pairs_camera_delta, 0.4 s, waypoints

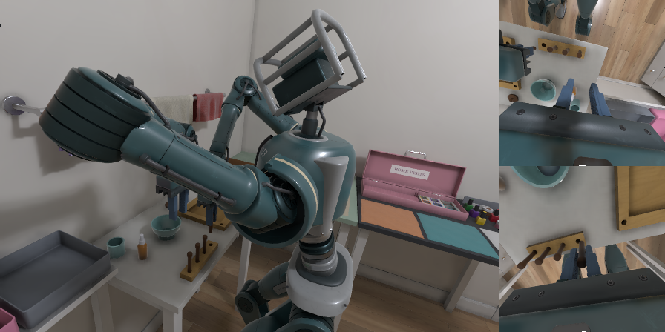R -128 181 828, -10 93 36, 37 -30 88, 15. L -189 121 651, -11 92 37, -38 30 -88, 30. Base. Camera 586, 10 -93 -36

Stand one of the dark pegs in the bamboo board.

R: position x=-25 y=-63 z=+129 rotation rx=-0.2 ry=+0.0 rz=-0.1 grip=-5 | L: position x=+4 y=+15 z=+6 | base forward=+0 left=+0 turn_left=+0.0
